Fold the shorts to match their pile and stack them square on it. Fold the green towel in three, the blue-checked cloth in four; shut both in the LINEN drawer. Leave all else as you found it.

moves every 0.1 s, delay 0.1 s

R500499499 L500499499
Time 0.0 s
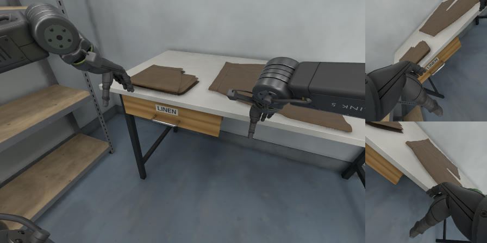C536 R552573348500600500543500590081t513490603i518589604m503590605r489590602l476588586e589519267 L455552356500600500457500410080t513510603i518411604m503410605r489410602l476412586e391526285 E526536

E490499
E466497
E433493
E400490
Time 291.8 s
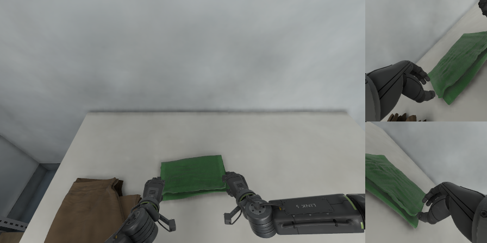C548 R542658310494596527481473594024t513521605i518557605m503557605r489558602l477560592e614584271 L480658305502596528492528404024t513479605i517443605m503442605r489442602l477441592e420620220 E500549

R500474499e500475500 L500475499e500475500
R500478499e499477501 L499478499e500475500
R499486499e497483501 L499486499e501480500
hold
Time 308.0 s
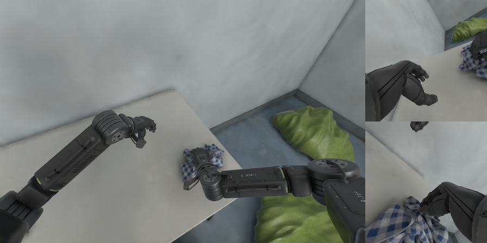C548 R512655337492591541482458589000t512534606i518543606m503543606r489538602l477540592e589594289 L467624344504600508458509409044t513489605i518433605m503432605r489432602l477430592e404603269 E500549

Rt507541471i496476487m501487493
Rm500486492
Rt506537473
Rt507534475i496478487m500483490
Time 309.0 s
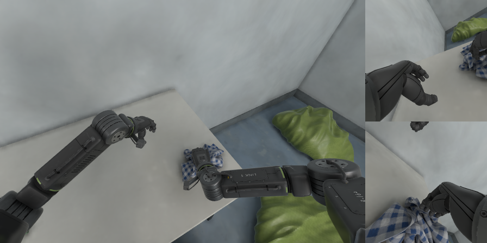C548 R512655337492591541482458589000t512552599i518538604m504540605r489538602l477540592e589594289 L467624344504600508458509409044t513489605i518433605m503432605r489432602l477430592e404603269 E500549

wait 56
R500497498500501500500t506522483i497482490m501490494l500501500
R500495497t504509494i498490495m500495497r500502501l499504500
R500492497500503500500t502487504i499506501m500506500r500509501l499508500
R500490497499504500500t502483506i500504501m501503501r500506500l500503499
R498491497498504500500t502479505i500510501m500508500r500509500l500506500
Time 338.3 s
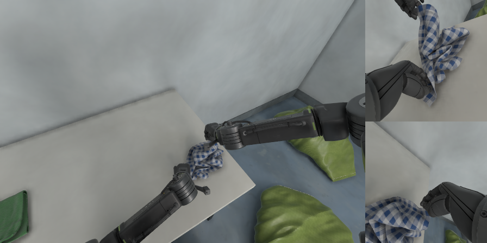C548 R527640351498600508472491596000t513546599i519546605m504547605r489542603l477543592e593555303 L503667322499600506502506400005t513467603i518450605m503449605r489450603l477449592e443626248 E500549

L499501497t504469482i499516492m500508496r500503500l500502500
L500500497t505471480i499517492m501509496
L500499497t505476483r500501500
Lt500514507i499497502m500497503r500502500l500503500
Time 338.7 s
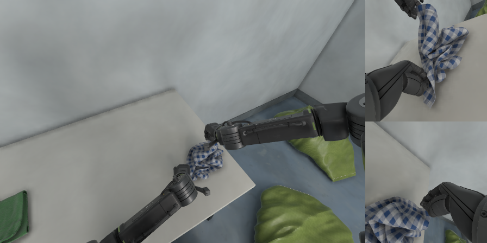C548 R527640351498600508472491596000t513546599i519546605m504547605r489542603l477543592e593555303 L503668321499600505502505400000t513450596i520455603m504454602r489453602l477451592e443626248 E500549

Lt499518511i497495504m499499503r500505500l500506500
Lt499516511i498496504m499500503r500505500l500506500
Li499502501m500502501r500506500l501507499
Lt501510506i499504500m500504501r500505500
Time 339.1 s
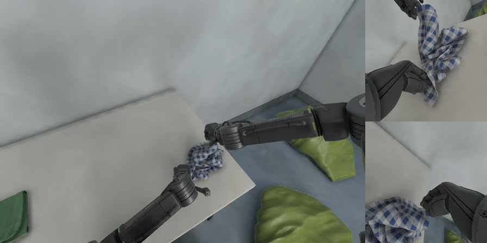C548 R527640351498600508472491596000t513546599i519546605m504547605r489542603l477543592e593555303 L503667321499600505502505400000t512449599i519455605m503456605r489457602l476456592e443626248 E500549

Li499506499m501505500
L499501499i499507499m501506500l500501500
Lt502501501m501503499
Lt504485492i497515494m501507496
L500500499t506472480i496522488m501510493
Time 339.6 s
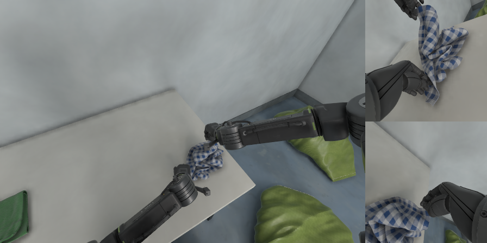C548 R527640351498600508472491596000t513546599i519546605m504547605r489542603l477543592e593555303 L503667321499600506502506400000t512452602i519456606m503459606r489462602l477460592e443626248 E500549

Lt508469476i497526486m501512493
Li498526486m501512493
Li497522488
L499499499t508474479
Lt508474479
hold
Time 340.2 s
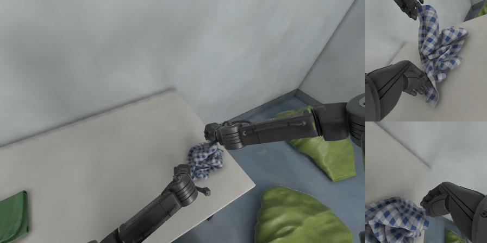C548 R527640351498600508472491596000t513546599i519546605m504547605r489542603l477543592e593555303 L503667321499600505502505400000t512446599i518459605m503459605r489462602l477460592e443626248 E500549

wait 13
L499497499
L498494498t506479485i497519490m501510494r500499500l500499500
L497491496t503499498i498507496m500502498r500494500l499495500
L496489495t501513504i499501499m500499499r500496500l500496500
L496488495t502521505i500493500m500493500r500491500l500490501
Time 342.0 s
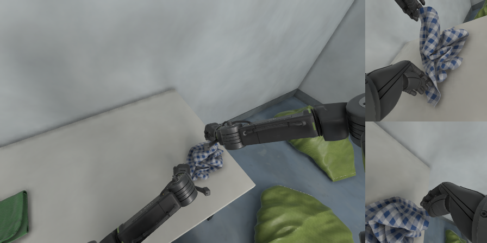C548 R527640351498600508472491596000t513546599i519546605m504547605r489542603l477543592e593555303 L502666320499600505502505400000t511447599i518459605m503459605r489460602l477459591e443626247 E500549

L495488495t502517505i500496501m500497500r500497500l500497500
L496489495t500522506i501491502m500492501r500493500l501494500
L496490495t500519506i501493502m500494501r500498500l500498500
L496491495t500524506i502487503m499489502r500493500l500494500
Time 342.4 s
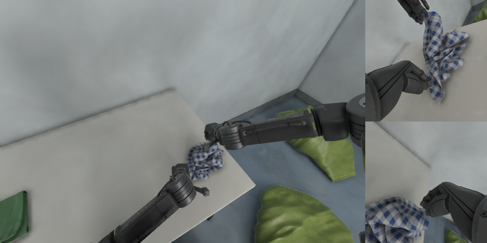C548 R527640351498600508472491596000t513546599i519546605m504547605r489542603l477543592e593555303 L501662319500600505502505400000t511451598i518459603m503458604r489454602l476453592e442626246 E500549

L496491495t499519505i502491503m500494502r500499500l500498500
L496491495t499524506i502486504m499489503r500494500l500494500
L497491494t499518505i502490504m500496502r500499500l500499500
L497492494t500512501i500491501m501493500r500494500l500494500
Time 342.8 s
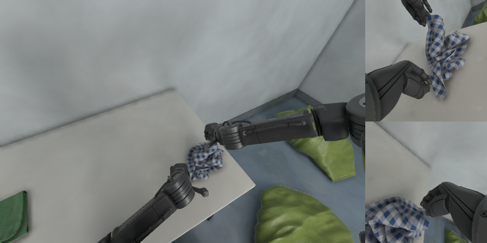C548 R527640351498600508472491596000t513546599i519546605m504547605r489542603l477543592e593555303 L500658317500600505502505400004t511467602i520451606m502450605r489448602l477447592e441626245 E500549

L496493495t501504500i499498499m501498499r500499500l500498500
L496494495t501507501i499494499m501493500r500494500l500493500e500501493
L496494495t501502501i499499499m500498500r500499500l500498500e503501490
L498495495t501506501i499494500m500494500r500494500l500494500e505501490
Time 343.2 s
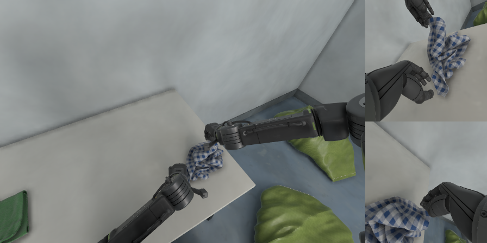C548 R527640351498600508472491596000t513546599i519546605m504547605r489542603l477543592e593555303 L499656316499600505502505400020t511477603i519444606m503444605r489444602l477442592e440626244 E500549

L498496495t501502500i499498500m500498500r500498500l500498500e504501492
Lt501507500i499493499m500493500r500493500l500493500e502501495
L499498497t501508500i499492499m500492500r500492500l500493500
L499499498
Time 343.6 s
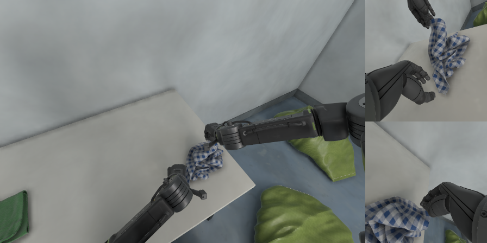C548 R527640351498600508472491596000t513546599i519546605m504547605r489542603l477543592e593555303 L498655314500600505502505400031t512482604i518439606m503439605r489439602l476437592e441627241 E500549

Lm500497500
hold
hold
R497494498501500500500 L496497498500500497500
R495488496502500500500 L492493497501499495500
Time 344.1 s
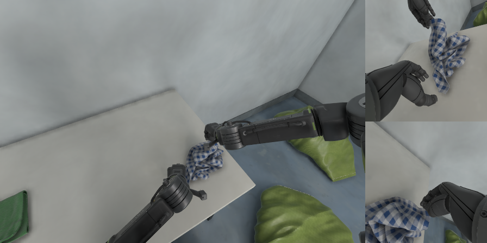C548 R527640351498600508472491596000t513546599i519546605m504547605r489542603l477543592e593555303 L498655314499600505502505400044t513489604i517432605m503432605r489432602l476431592e441627240 E500549

R491480494503500501500 L486489496502498492500
R489474493504500501500 L482487495502498491500e487499481
R487470493505500502500 L480486494502498489500e490499475
R488469493506500501500 L479486495502498489500e488498476
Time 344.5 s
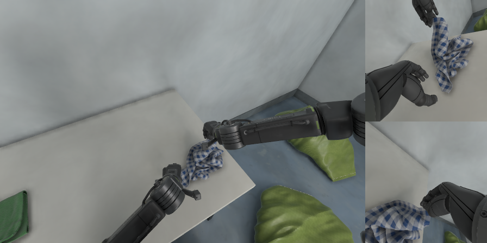C548 R525636350497599511472489595000t513546599i519546605m504547605r489542603l477543592e594553302 L495652313506600507504507400044t513489604i517432605m503432605r489432602l476431592e437626237 E500549

R488469493506500501500 L479486495502497489500e483496481
R488469493505500501500 L479486496502497489500l500499500
R488469493505500502500 L479486497502497488500
R489469494505500502500e499485500 L479487497502497488500m500499500
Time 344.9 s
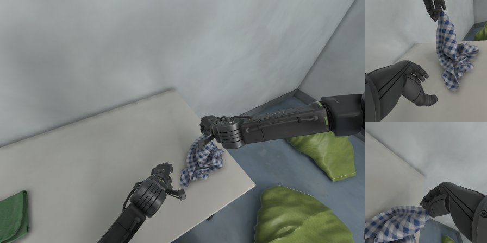C548 R520623348495598518472481594000t513546599i519546605m504547605r489542603l477543592e594549302 L488646312521597510508508401044t513489604i517432605m503432605r489432602l476431592e432625229 E500549

R489468495506500502500 L479487498502497488500
R488468496506500502500 L478487498502497488500t500501500i500499500r500499500
R488469498506500502500 L477487499502497488500
R487469499506500501500 L477487500501496488500l500499500
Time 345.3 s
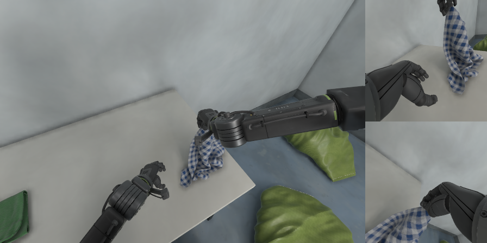C548 R516613346493597525473474593000t513546599i519546605m504547605r489542603l477543592e594545302 L481642311534593513513509401045t513489604i517432605m503432605r489432602l476430592e424622224 E500549

R488468500506500501500e496486501 L477487501501496488500
R488468500506500502500e495485501 L477487501502496488500m500499500
R489468501507500502500e494485501 L478488501502497488500
R489468501507500502500 L480489501502497488500t500501500i500499500r500499500l501499500
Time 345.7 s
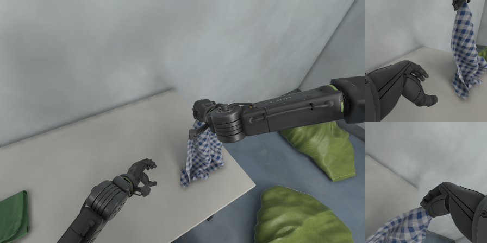C548 R512601347491595531474467591000t514546599i519546605m504547605r489542603l477543592e593540302 L473637312547587516518508402046t513490604i518431605m503431605r489431602l476429592e416618220 E500549

R489468501506500502500 L481490501502497488500
R490468502506500502500 L483491501502496488500
R491468502506500501500 L485492501502497489500
R491468502506500501500e496484499 L486493502502497490500m500499500
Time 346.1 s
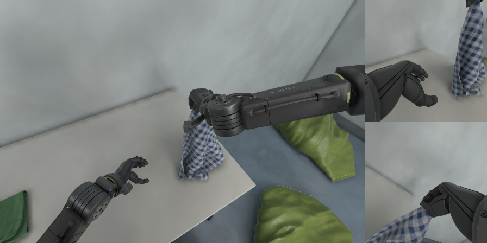C548 R509592348489592538474461588000t514546599i519546605m504547605r489542603l477543592e591536303 L468634312557580520523508403047t513491604i518431605m503431605r489430602l477428592e409614216 E500549

R492468503506500501500e495484499 L487493502502497491500
R492468503505500502500r500499500e495485498 L487494502502497491500
R492468503505500502500e496486498 L488494502502498491500
R492468503505500502500e496486498 L489494501502498491500t500501500i500499500r500499500
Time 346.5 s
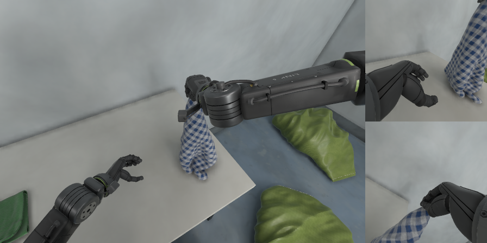C548 R505579349487589545475454585000t514546599i519546605m504547605r489542603l477543592e590530302 L462631314567570524528507404048t513491604i518431605m503430605r489430602l477428592e406610213 E500549

R492468503505500501500e495486498 L489494502502498491500
R492468503506500501500e495487498 L490494502502497490500
R493468504506500502500e496487497 L491495502502497490500
R494468504505500502500 L492495502503497491500l500499500
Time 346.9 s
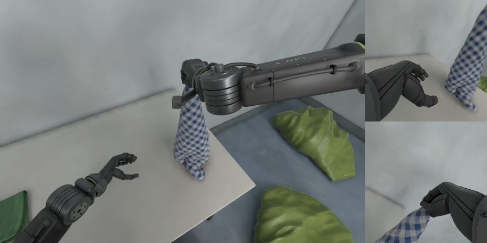C548 R502568351486586550476448582000t514546599i519546605m504547605r489541603l477543592e588525302 L459628315574562527531506405049t513491604i518430605m503430605r489430602l477428592e402607212 E500549

R495470504505500502500 L493496502502498492500
R495474503504499501500 L494497501502498493500
R497480503503500501500 L496498501501499494500
R498485502503500501500 L498499501501499496500
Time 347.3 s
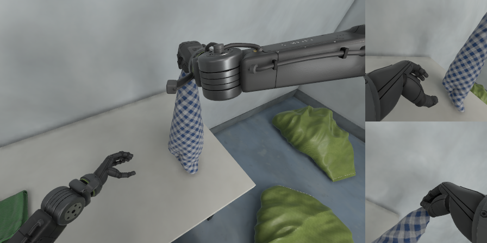C548 R500558353484582555477443579000t514546599i519546605m504547605r489541603l477543592e587521301 L456627316579553531534505406049t513492604i518430605m503430605r489429602l477427592e400605211 E500549

R499491501 L500499500501499498500
hold
hold
hold
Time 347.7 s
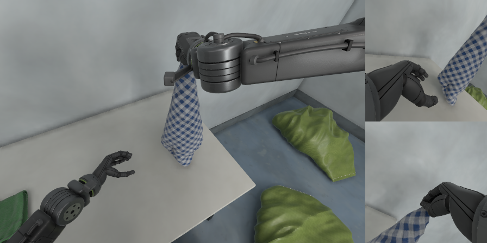C548 R499554354483581557477441578000t514546599i519546605m504547605r489541603l477543592e586520300 L455627316580550533535505406049t513492604i518430605m503430605r489429602l477427592e400604211 E500549

hold
hold
hold
L501499499
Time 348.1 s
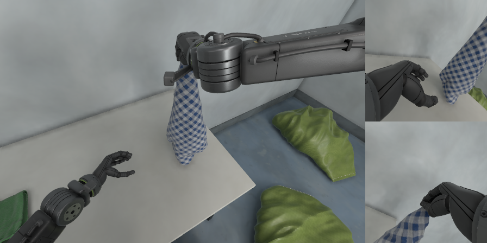C548 R499554354483581557477441577000t514546599i519546605m504547605r489541603l477543592e586520300 L455627316580550533535505407049t513492604i518430605m503430605r489429602l477427592e400604210 E500549

L502499499
hold
L501499499
hold
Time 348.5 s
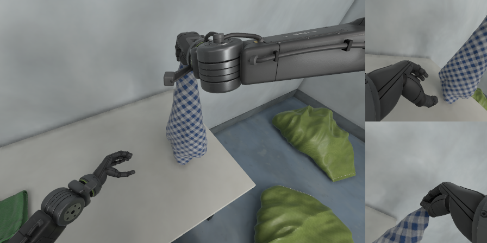C548 R499554354483581557477441577000t514546599i519546605m504547605r489541603l477543592e586520300 L456626316580550533535505407049t513492604i518430605m503430605r489429602l477427592e400605210 E500549

hold
hold
hold
hold
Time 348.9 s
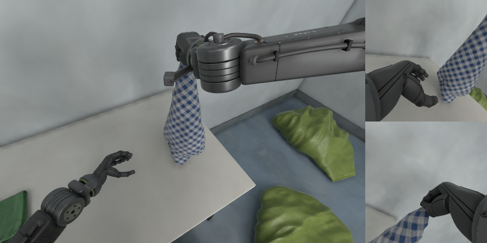C548 R499554354483581557477441577000t514546599i519546605m504547605r489541603l477543592e586520300 L456626316580550533535505407049t513492604i518430605m503430605r489429602l477427592e400605210 E500549

hold
hold
hold
hold
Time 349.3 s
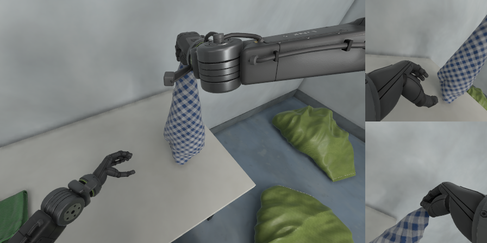C548 R499554354483581557477441577000t514546599i519546605m504547605r489541603l477543592e586520300 L456626316580550533535505407049t513492604i518430605m503430605r489429602l477427592e400605210 E500549

hold
hold
hold
hold
